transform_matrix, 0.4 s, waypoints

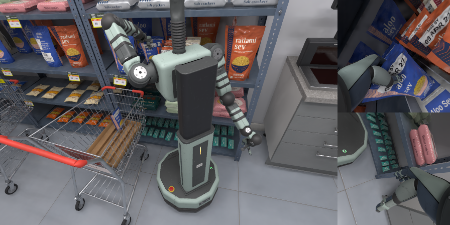R -213 -355 563, -19 -13 -97, 94 -30 -15, 81, tips 13 -10 103, 18 89 104, 3 90 105, -11 90 102. L 578 -34 1099, 19 -17 -97, -71 65 -26, 4, tips 12 -30 104, 18 -47 105, 3 -46 105, -11 -41 103. Base. Camera -704 392 1631, 69 -28 -67, -44 -89 -8
right matrix: 0.273 0.943 -0.191 -0.213 0.946 -0.299 -0.127 -0.355 -0.177 -0.146 -0.973 0.563; gripper: 0.081; thumb: 0.013 -0.010 0.103; index: 0.018 0.089 0.104; middle: 0.003 0.090 0.105; ring: -0.011 0.090 0.102
left matrix: -0.675 -0.713 0.191 0.578 -0.738 0.652 -0.174 -0.034 0.000 -0.258 -0.966 1.099; gripper: 0.004; thumb: 0.012 -0.030 0.104; index: 0.018 -0.047 0.105; middle: 0.003 -0.046 0.105; ring: -0.011 -0.041 0.103
base: 0.000 0.000 0.000

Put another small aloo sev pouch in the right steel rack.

right matrix: 0.273 0.943 -0.190 -0.214 0.945 -0.299 -0.128 -0.354 -0.178 -0.144 -0.973 0.564
left matrix: -0.748 -0.641 0.172 0.581 -0.664 0.721 -0.199 -0.031 0.003 -0.263 -0.965 1.086; gripper: 0.000; thumb: 0.013 -0.032 0.103; index: 0.017 -0.045 0.105; middle: 0.003 -0.045 0.105; ring: -0.011 -0.041 0.102
base: -0.001 0.000 0.000
